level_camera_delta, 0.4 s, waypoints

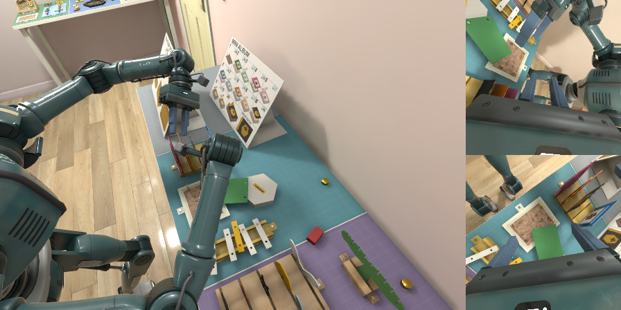R -118 560 412, -35 88 33, 7 -33 94, 107. L -191 484 525, -6 56 -82, -65 -65 -40, 26. Base. Camera 711, -5 75 66, 100 7 0

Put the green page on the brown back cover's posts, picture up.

R526558523471505462500 L500499513505530459500 B500500500
